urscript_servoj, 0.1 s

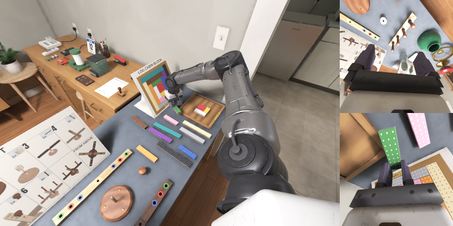R joints 48 94 -84 74 104 -56 26, 285 -747 69, 0 0 -100, 76 65 0, 24. L joints 97 24 -85 103 98 -96 80, 479 42 335, 0 0 -100, 0 100 0, 94. Torso joints 402. Base. Head -79 47. Camera 175 -78 711, 13 -67 -73, -98 -19 0
servoj([0.8315, 1.6375, -1.4707, 1.3002, 1.8182, -0.9791, 0.4577]) # right
rq_move(189) # right
servoj([1.6951, 0.4102, -1.4792, 1.7928, 1.7145, -1.6818, 1.3963]) # left
rq_move(0) # left
set_torso([0.402])
set_base([0.000, 0.000, 0.0000])
set_head([-1.3763, 0.8220])

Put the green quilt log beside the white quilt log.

servoj([0.8298, 1.7008, -1.5246, 1.2928, 1.8956, -0.9468, 0.6254]) # right
rq_move(254) # right
set_base([0.000, 0.000, -0.0001])
